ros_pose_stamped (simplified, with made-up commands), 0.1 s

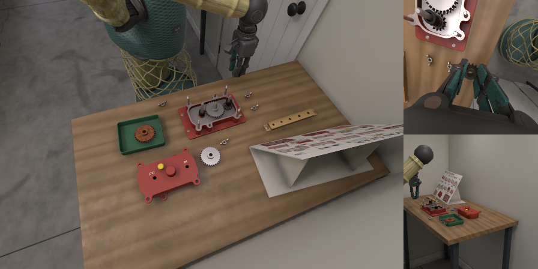R 663 -104 115, 1 1 -100, -89 45 0, 24. Base. Camera 941 -649 672, -29 36 -88, 74 67 4
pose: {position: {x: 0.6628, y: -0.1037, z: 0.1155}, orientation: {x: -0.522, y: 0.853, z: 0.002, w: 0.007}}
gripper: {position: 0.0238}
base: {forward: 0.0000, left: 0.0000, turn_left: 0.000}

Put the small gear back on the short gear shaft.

pose: {position: {x: 0.6690, y: -0.1326, z: 0.1442}, orientation: {x: -0.523, y: 0.852, z: 0.002, w: 0.002}}
gripper: {position: 0.0000}
base: {forward: 0.0001, left: 0.0000, turn_left: 0.000}
